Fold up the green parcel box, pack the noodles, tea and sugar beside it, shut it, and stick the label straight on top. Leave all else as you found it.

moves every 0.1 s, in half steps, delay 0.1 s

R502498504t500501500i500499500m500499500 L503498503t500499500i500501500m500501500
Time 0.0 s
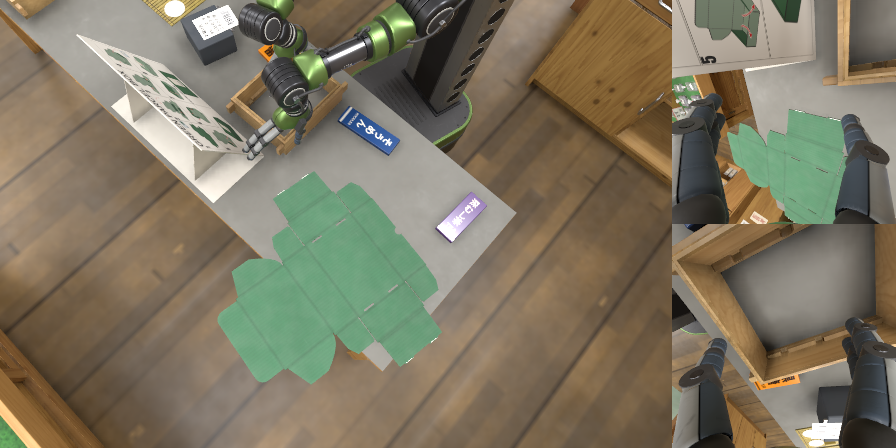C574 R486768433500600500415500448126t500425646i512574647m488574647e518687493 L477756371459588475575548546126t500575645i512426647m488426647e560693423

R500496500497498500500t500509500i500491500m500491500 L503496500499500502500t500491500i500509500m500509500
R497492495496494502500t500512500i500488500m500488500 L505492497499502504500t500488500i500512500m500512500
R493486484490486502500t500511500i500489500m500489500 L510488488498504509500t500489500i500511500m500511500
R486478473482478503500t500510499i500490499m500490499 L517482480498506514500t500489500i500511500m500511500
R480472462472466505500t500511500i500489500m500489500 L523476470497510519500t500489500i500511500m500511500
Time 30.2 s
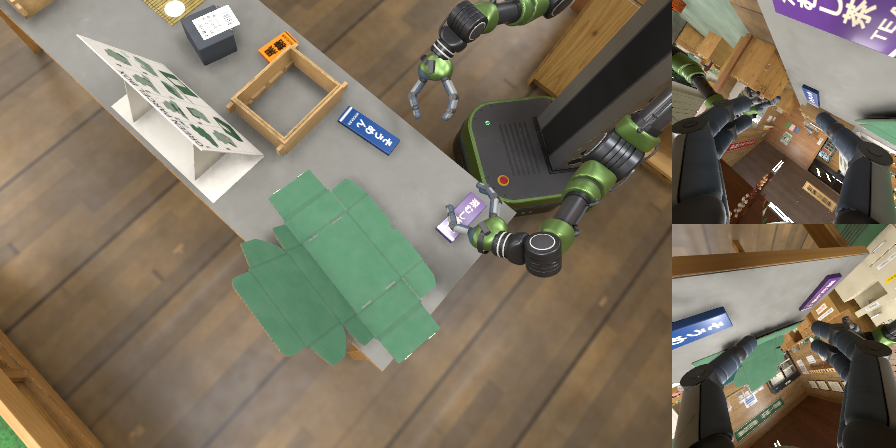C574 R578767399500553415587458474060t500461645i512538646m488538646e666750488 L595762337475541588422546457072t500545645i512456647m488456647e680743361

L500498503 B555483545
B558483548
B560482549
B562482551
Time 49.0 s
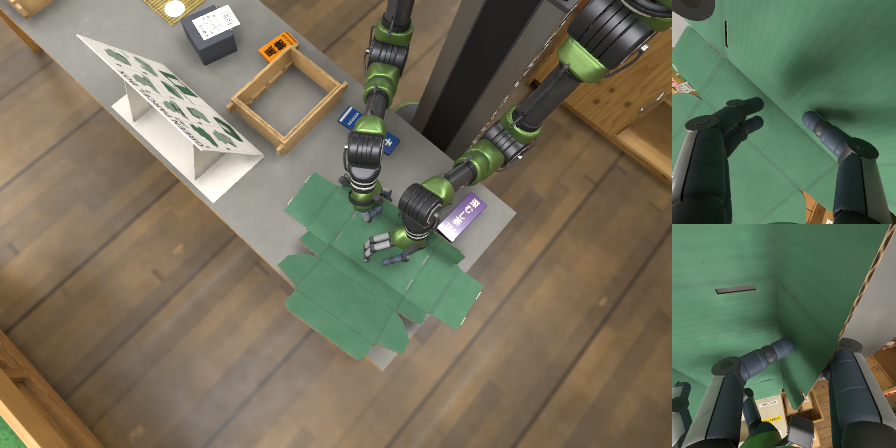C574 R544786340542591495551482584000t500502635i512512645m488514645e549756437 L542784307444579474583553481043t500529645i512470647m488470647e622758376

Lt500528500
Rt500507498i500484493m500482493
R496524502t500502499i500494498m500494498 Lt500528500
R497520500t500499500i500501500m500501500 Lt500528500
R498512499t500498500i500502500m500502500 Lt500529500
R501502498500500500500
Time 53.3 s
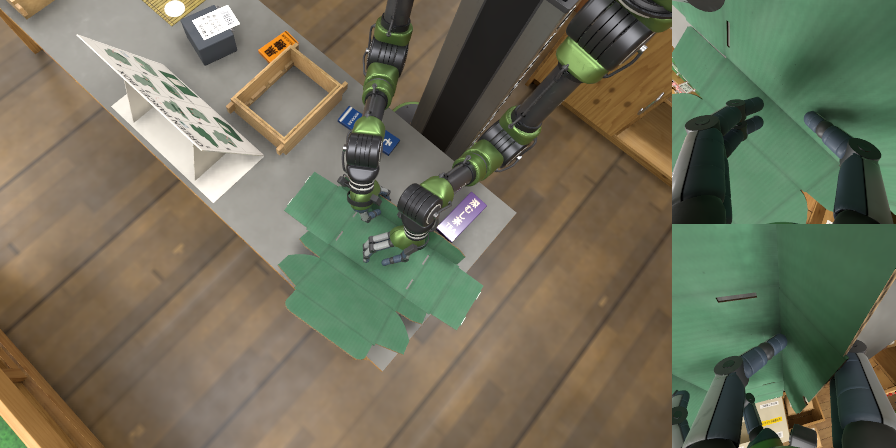C574 R544787340542590495551481584000t500496643i512513645m488514645e549756438 L541784307444579474583553481045t500531645i512470647m488470647e622758376

R501508498t500521486i500483493m500480491
R501510498t500516491i500488495m500484493
Ri500487495
R500510500t500518490i500485494m500481492
Rt500521487i500482492m500479490
Rt500522485i500481491m500478489
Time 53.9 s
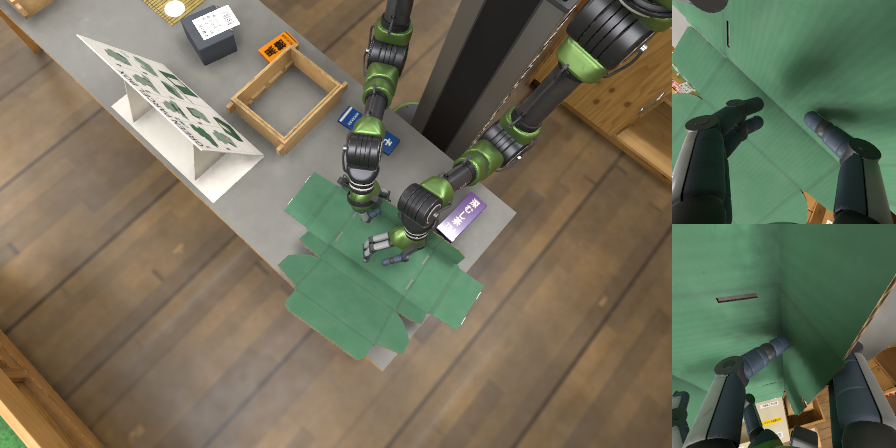C574 R544788340542591495551481584000t500498641i512511644m488513645e549756438 L541784307444579474583553481045t500531645i512470647m488470647e622758376

Rt500522486
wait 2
L506516500
L506504500
L510484498
L518462494503498503500t500533498i500496500m500496500
L540448481503496505500t500537494i500487500m500487500
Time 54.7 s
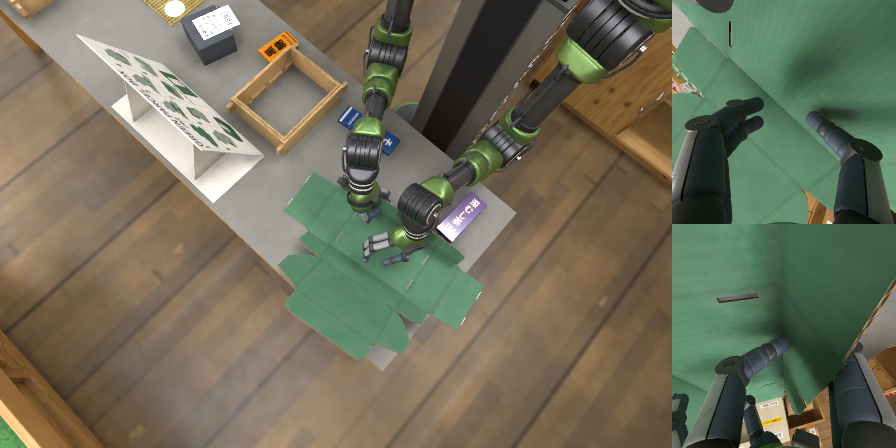C574 R544788340542590495551481584000t500499641i512512644m488513645e549756438 L542783307444579475583553482055t500541646i512470647m488470647e621758375

Rt500520487m500477489 L564442468505494512500t500528494i500488500m500488500
L598446450507490516500t500502499
L628460439510486519500t500480504
L651480437510480516500t500475504
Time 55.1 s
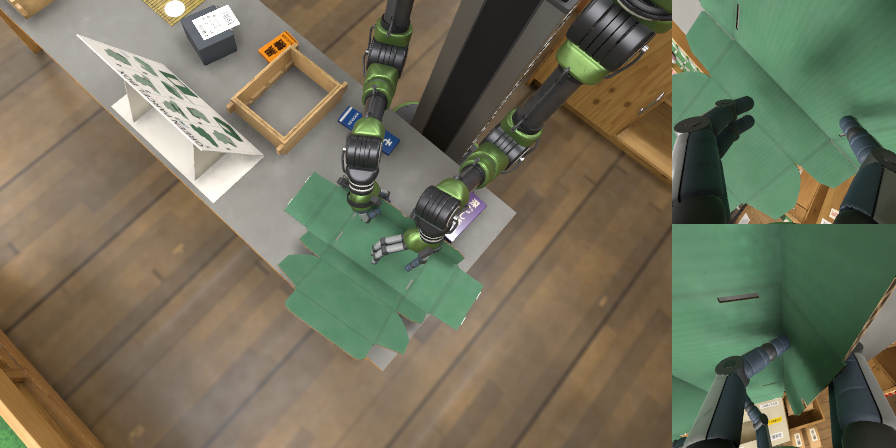C574 R544788340542590495551481584000t500499641i512512644m488513645e549756438 L552775301440576475580558486093t500568643i512458647m488458647e625758375

L661494443510476513500t500481502
L665506467503470505500
L660512497498466499500
L638514539488460495500
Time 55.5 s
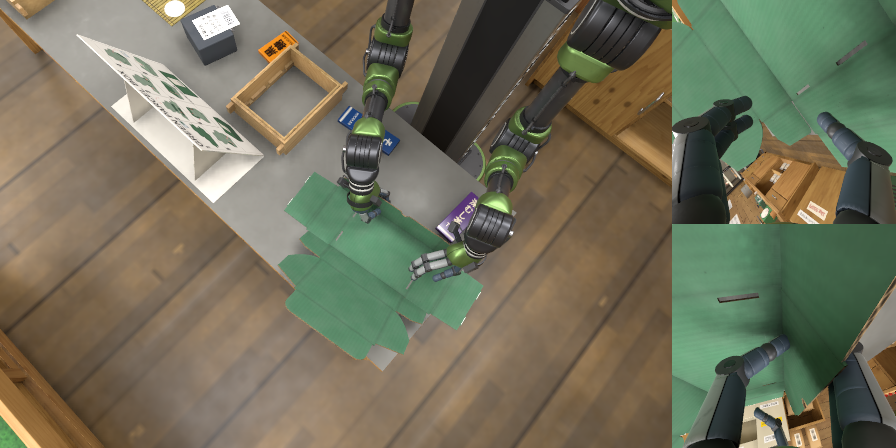C574 R544788340542590495551481584000t500499641i512512644m488513645e549756438 L573773293438573472577564497071t500546646i512457647m488457647e631759377

L608516574481456494500
L561520592474456499500
L520524591471458504500
L489526572474466509500
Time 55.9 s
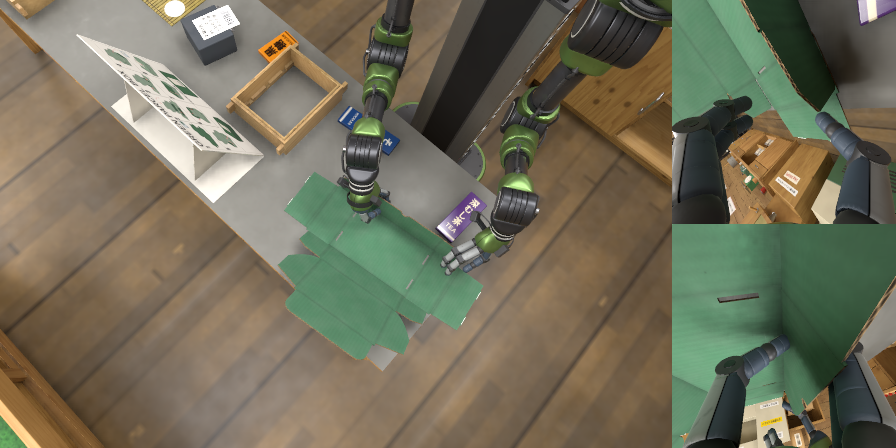C574 R544788340542590495551481584000t500499641i512512644m488513645e549756438 L592776301448572454577563509070t500544646i512457647m488457647e640760396

Rt500519488i500480490m500476488 L476524550478474510500
L478518529
L486510514493492505500
hold
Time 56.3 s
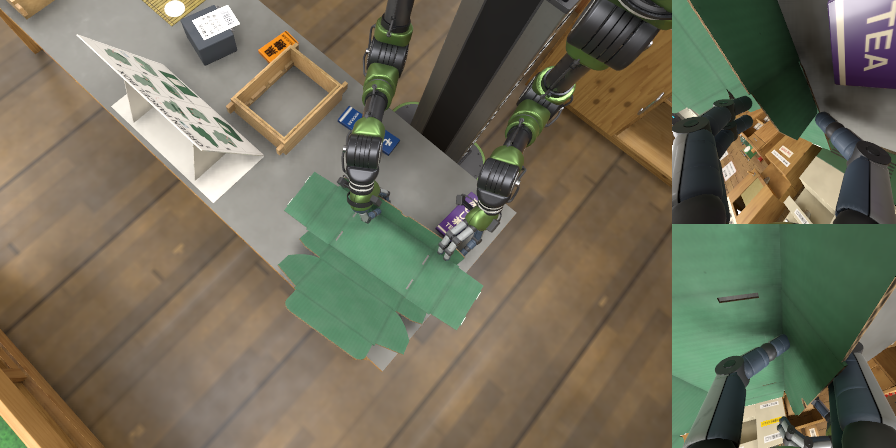C574 R544788340542590495551481584000t500499641i512512644m488513645e549756438 L589779310454562437572568513070t500544646i512457647m488457647e653756409

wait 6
L499500502
hold
hold
Rt500519489m500476487
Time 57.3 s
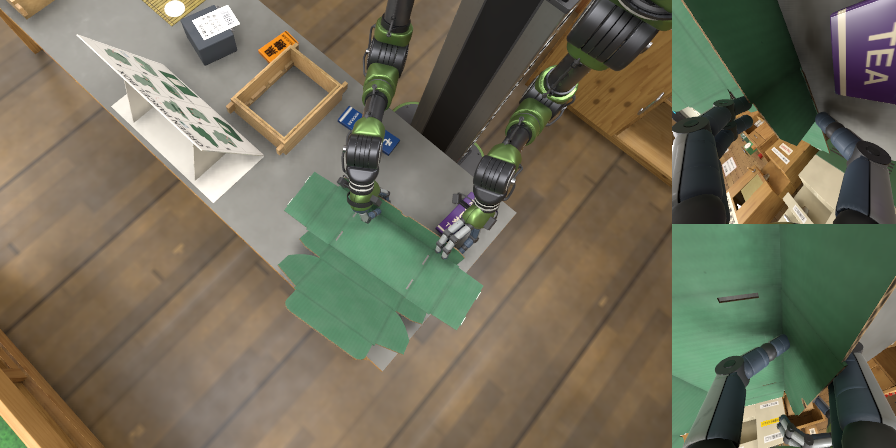C574 R544788340542590495551481584000t500499641i512512644m488513645e549756438 L589780310454561436572568514070t500544646i512457647m488457647e653756409

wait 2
L495498493501502498500
L486496486503508497500
L474494472509522492500
L460492463513540488500
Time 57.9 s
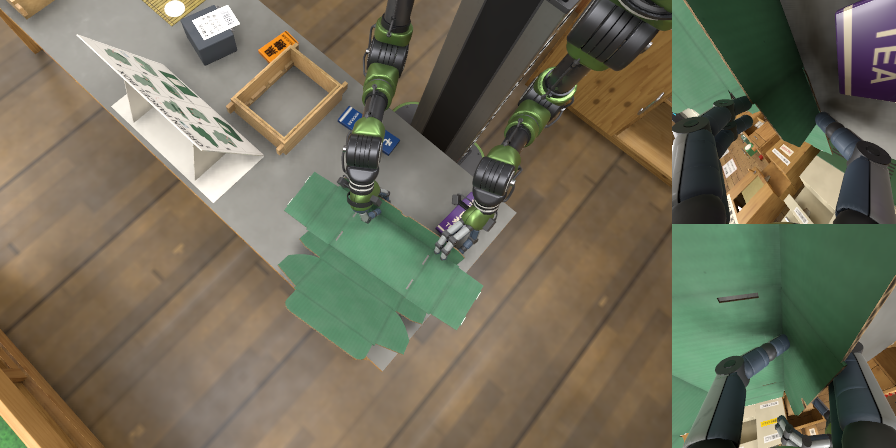C574 R544788340542590495551481584000t500499641i512511644m488513645e549756438 L588779309453562438573567513070t500544646i512457647m488457647e652756408

L447488463511560491500
L441486471504576498500
L438484487498586509500
L438484505491592516500
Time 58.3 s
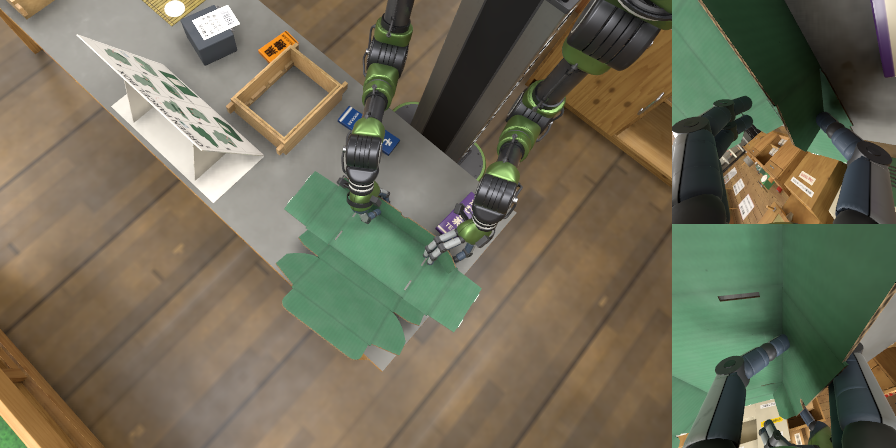C574 R544788340542590495551481584000t500498642i512512644m488512644e549756438 L580778304439567458576564493071t500545646i512457647m488457647e643759399

L441484523491594523500t500498500
L448486540491594529500
L457490553494592532500t500497500
Rt500518489 L470494563497590529500
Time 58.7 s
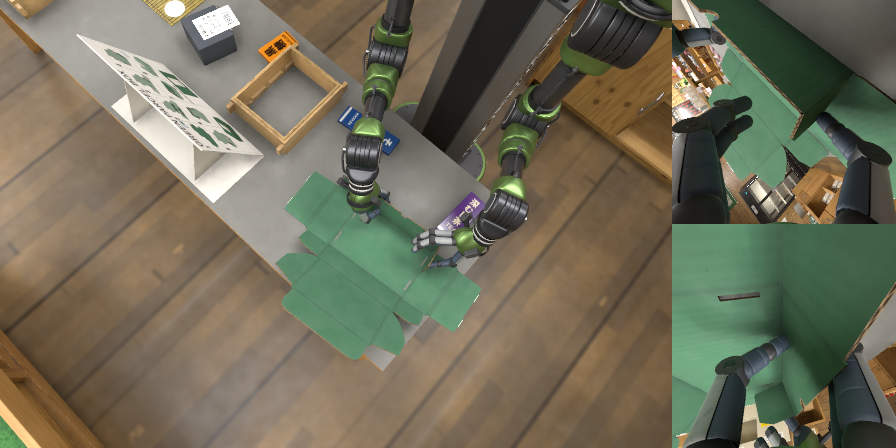C574 R544788340542591495551481584000t500498642i512512644m488512644e549756438 L570776308419558491555571457071t500545646i512457647m488457647e640760395

L479498571497586510500
L486502575492582491500
L492506574485574469500t500498500
L494510569479564456500
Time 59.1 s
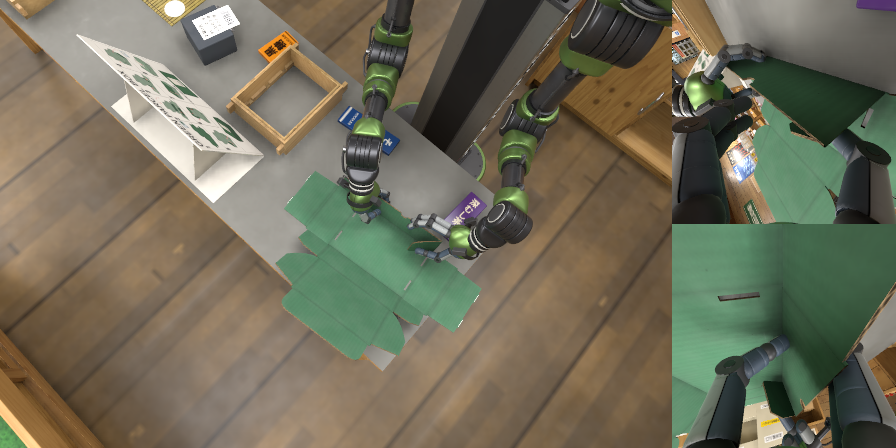C574 R544788340542591495551481584000t500498642i512512644m488512644e549756438 L566776321423556531526571434070t500544646i512457647m488457647e637760390

L496508551480546459500
L498504530486526470500
L500498494496500489500
L501494464505478507500
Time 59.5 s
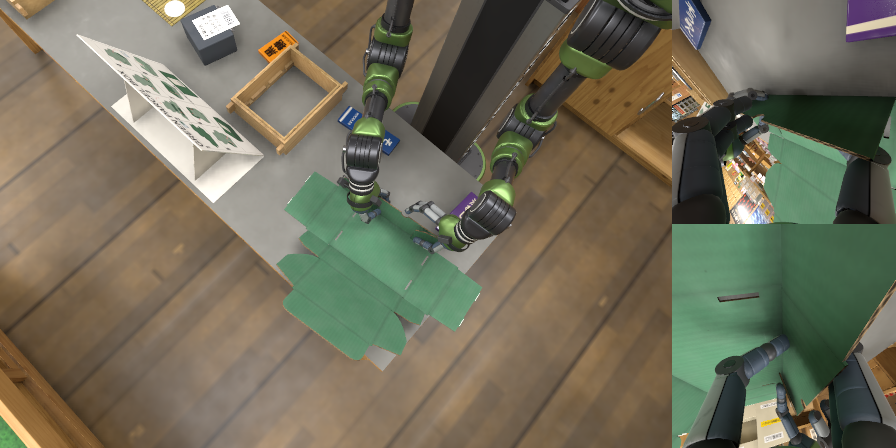C574 R544788340542591495551481584000t500498641i512511644m488512644e549756438 L566777327441572538524560424070t500544646i512457647m488457647e636760387

L510492433511464518500
L523492412513462522500
Rt500518490i500479490m500476487 L544492406510470516500
L559490409507482511500
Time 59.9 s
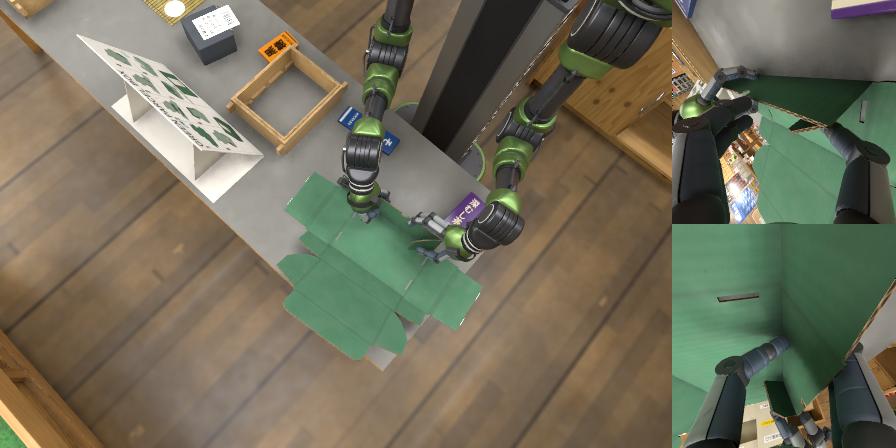C574 R544788340542590495551481584000t500498641i512511644m488512644e549756438 L568776317430565531530566431068t500543646i512457647m488457647e635760385

L558484410505490504500t500501500
L546476406503494500500
L525476387
L508480370t500501500
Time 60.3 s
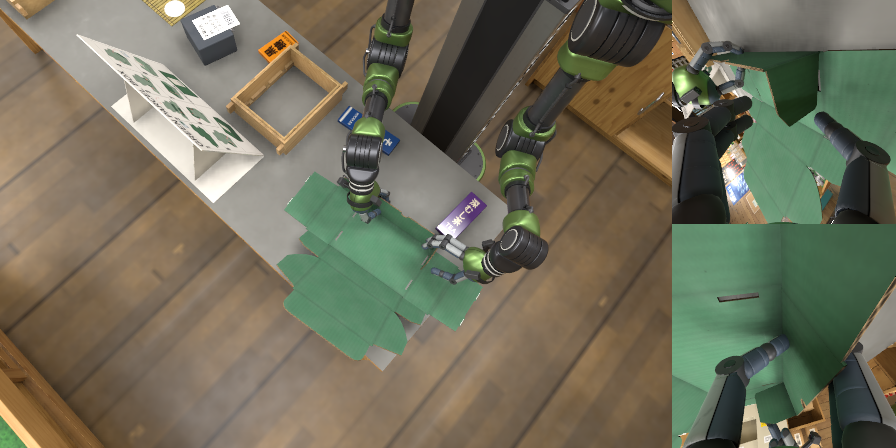C574 R544788340542590495551481584000t500498642i512511644m488512644e549756438 L576773301427562529533569435069t500543646i512457647m488457647e632759373

L491494356497500500500
L480510354496502502500
L467524372497506503500
L457532400501512508500
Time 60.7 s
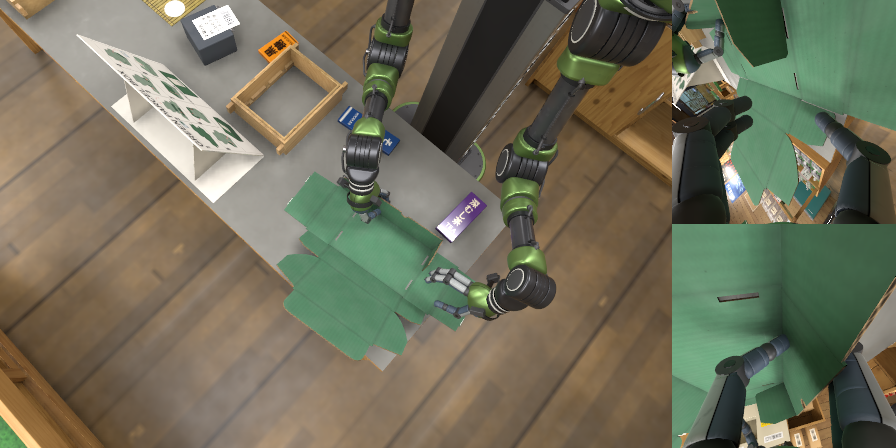C574 R544788340542590495551481584000t500498642i512511644m488512644e549756438 L575773281426561529532569435070t500544646i512457647m488457647e629755358

L454532440509526521500
L457524476517536533500
L474510506522538539500
L489496525520532538500
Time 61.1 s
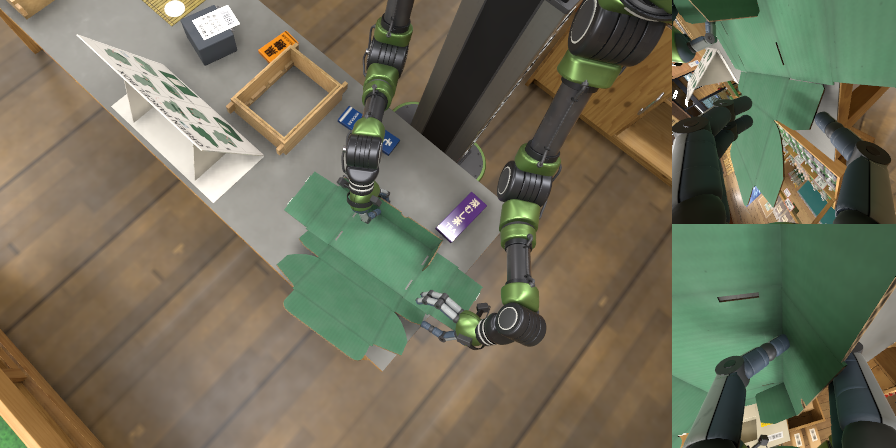C574 R544788340542590495551481584000t500498642i512511644m488512644e549756438 L568778272425548545511576436070t500544646i512457647m488457647e626747342

Rt500517491m500475487 L505482541510518519500
L510472556497504497500
L507468569485484477500
L496468578480470468500
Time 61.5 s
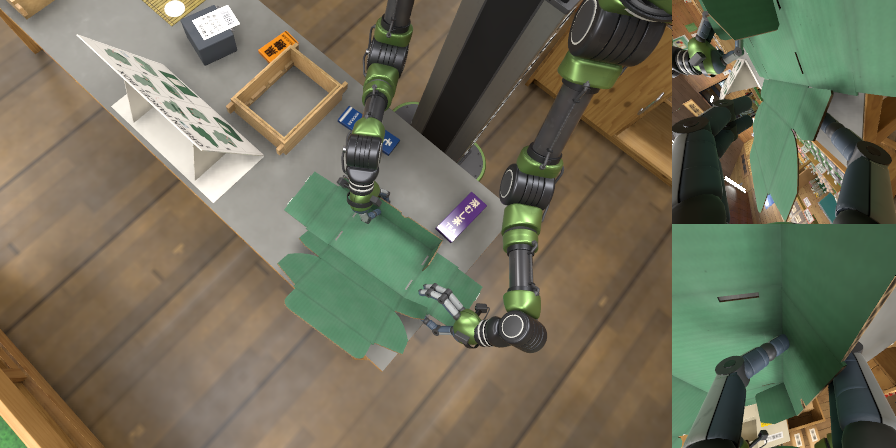C574 R544788340542590495551481584000t500498642i512511644m488512644e549756438 L568775278425542552502579438071t500545646i512457647m488457647e627748342

L482472579482462466500
L469476579485462471500t500498500
L456482570490472481500
L447488562
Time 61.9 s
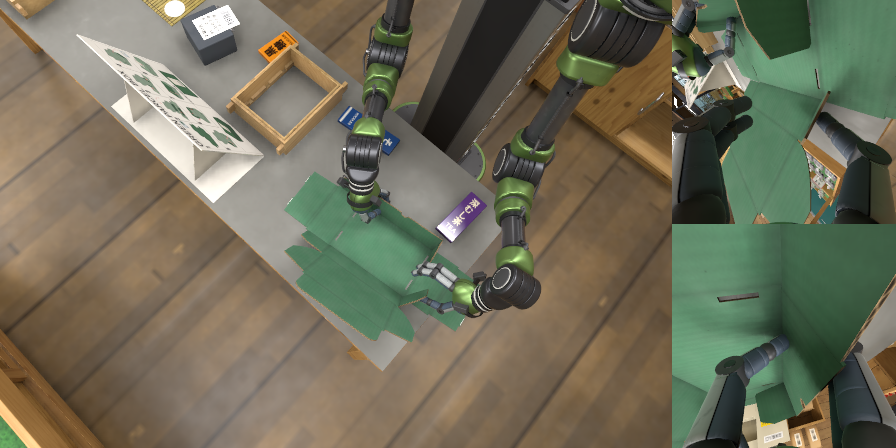C574 R544788340542590495551481584000t500498642i512511644m488512644e549756438 L566772289426559533527570434071t500545646i512457647m488457647e627755358

L439498553
L434508544
L430520533
L431530520
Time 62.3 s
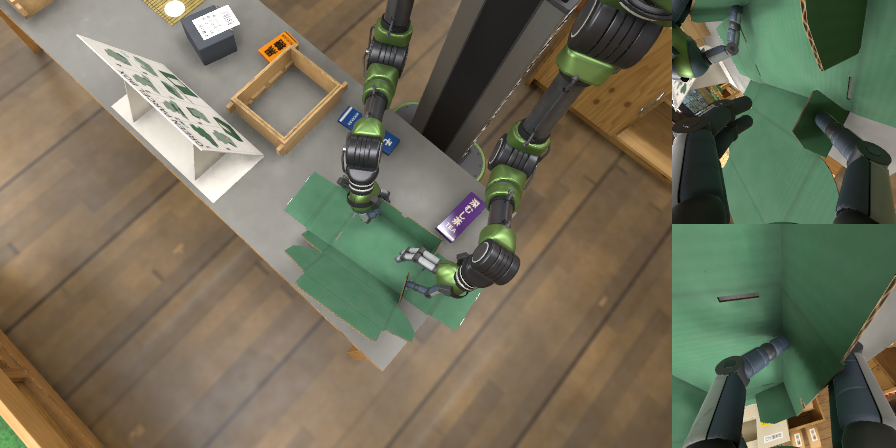C574 R544788340542590495551481584000t500498642i512511644m488512644e549756438 L555772297427562528532568434070t500544646i512457647m488457647e625757365

L438534511
L449532504t500499500
hold
L494504500
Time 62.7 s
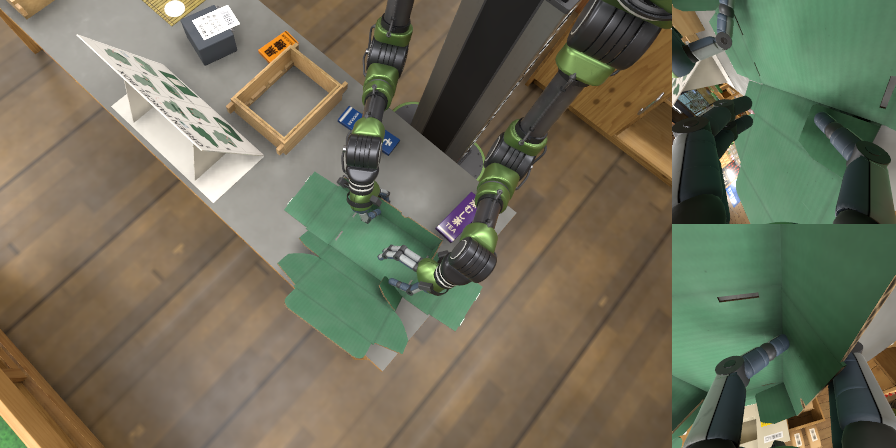C574 R544788340542590495551481584000t500498642i512511644m488512644e549756438 L547776298427562529532568434069t500543645i512457647m488457647e624756365

L525482498
L552466492
L573460476t500501500
L583462461
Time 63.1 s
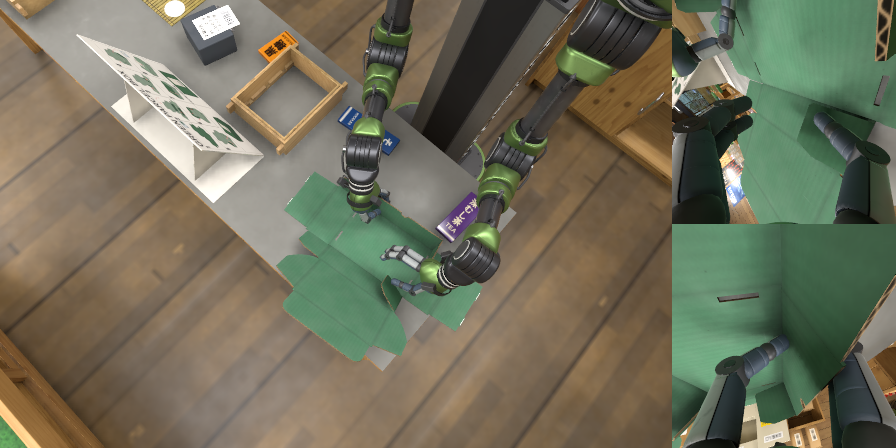C574 R544788340542590495551481584000t500498642i512511644m488512644e549756438 L552773297427562528532568434068t500543645i512457647m488457647e625756365

L576474451
L563484451t500501500
L541494464
hold
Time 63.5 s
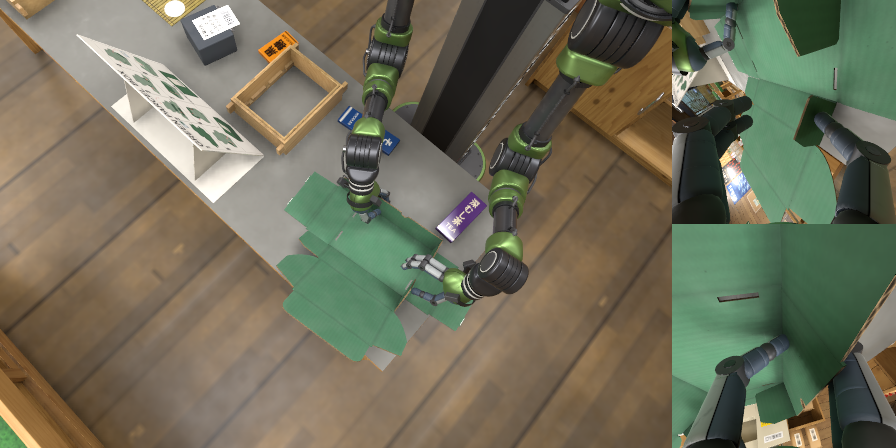C574 R544788340542590495551481584000t500498642i512511644m488512644e549756438 L563770290426561529531568434069t500544645i512457647m488457647e626755361

hold
Rt500517491i500479489m500475485 L503500497
hold
hold
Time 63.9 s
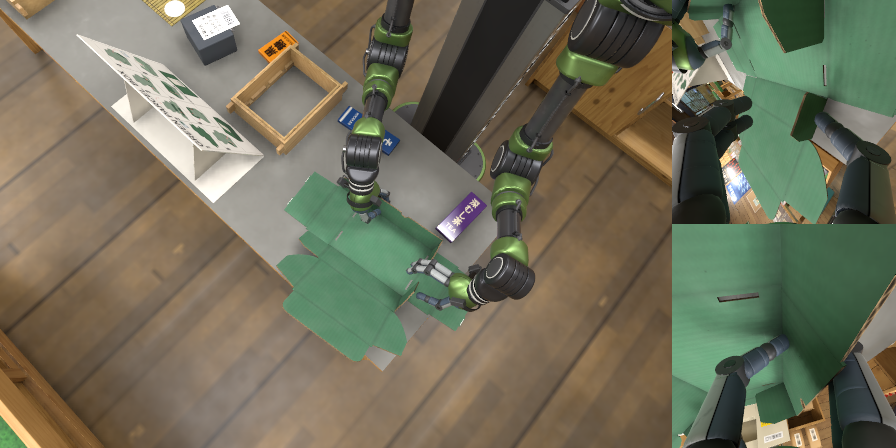C574 R544788340542590495551481584000t500498642i512511644m488512644e549756438 L564770289427561529532568434070t500544645i512457647m488457647e626755360

hold
L517500499502498501500t500504500i500496500m500496500
L538500496504498501500t500511500i500489500m500489500
L576502491507498504500
L611502487512498505500
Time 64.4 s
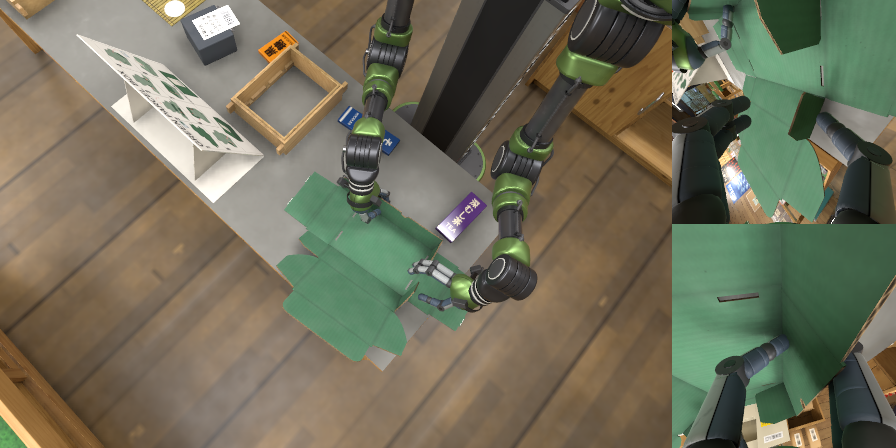C574 R544788340542590495551481584000t500498642i512511644m488512644e549756438 L566770288426561529532569435077t500548646i512454647m488454647e627755360

L644504486513496506500
L664506487516494506500
L664518490521492510500i500499500m500499500
L651532492525492514500
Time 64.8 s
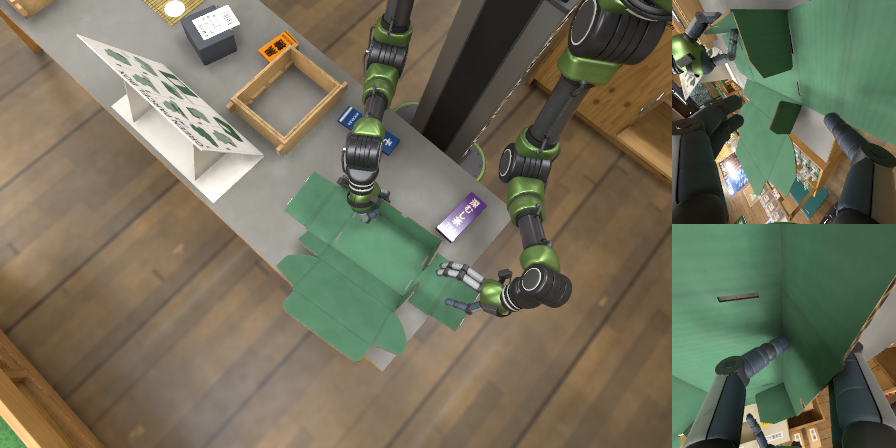C574 R544788340542590495551481584000t500498642i512511644m488512644e549756438 L585771286424557531531574440091t500555646i512447647m488447647e633755359

L617550495529494522500
L582562499529498527500
L540562508528510532500
L507552516524524536500
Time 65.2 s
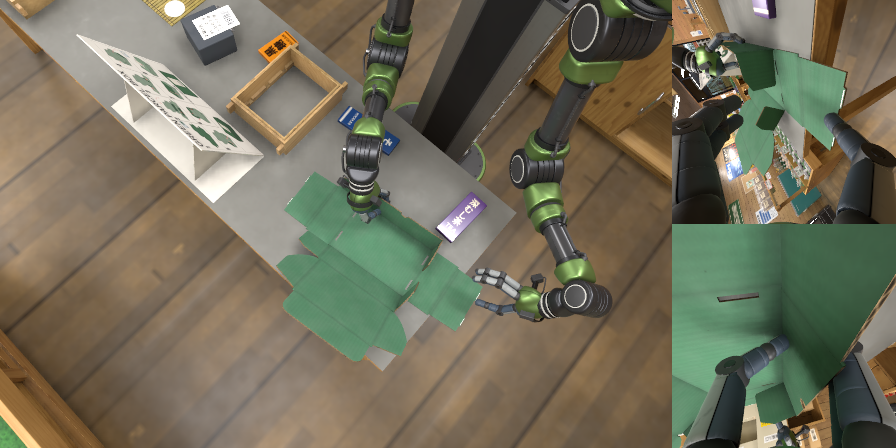C574 R544788340542590495551481584000t500498642i512511644m488512644e549756438 L605777285418544536525584453091t500555646i512446647m488446647e639755357

Rt500516492 L485530524519534537500
L475508529511538536500
L477488530501532530500
L482472527492524525500t500492502
